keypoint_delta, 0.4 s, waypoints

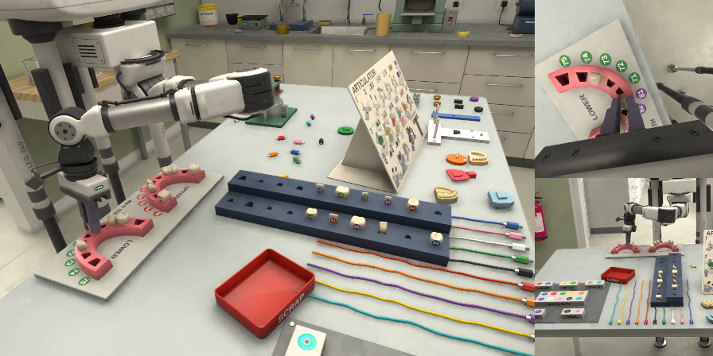R -408 477 622, -7 99 -12, -83 1 56, 13. Base. Camera 531, -3 52 86, 100 5 0

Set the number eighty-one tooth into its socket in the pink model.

R500501500512500492487500508
